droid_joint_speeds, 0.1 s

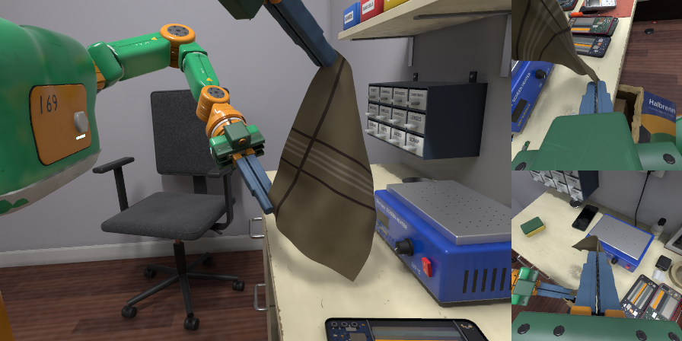R joints 103 42 -67 109 83 -74 -136, 451 -43 1037, 62 46 -64, 51 -85 -12, 2. L joints 115 47 -140 123 7 -6 72, 388 18 840, 37 -72 -58, -93 -33 -19, 2. Torso joints 680. Camera 362 -443 1017, 2 96 -26, 100 -3 -6

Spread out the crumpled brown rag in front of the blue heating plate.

[-0.04, 0.15, 0.02, 0.22, -0.07, -0.11, 0.80, 1.00, 0.69, -0.32, -0.50, 0.41, 0.31, -0.48, -0.02, 0.99, 0.000]
